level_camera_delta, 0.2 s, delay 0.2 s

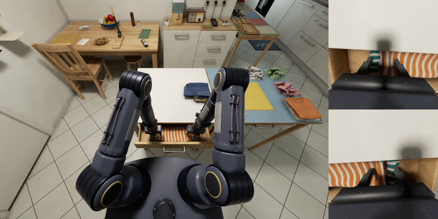R 203 831 342, -7 99 10, 100 7 1, 62. L -66 831 342, 7 99 10, 100 -7 -2, 64. Base. Head 0 56. Camera 1571, 0 83 56, 100 0 0

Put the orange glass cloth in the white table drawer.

R507500499500500498500 L493499500501500502500 B500500500
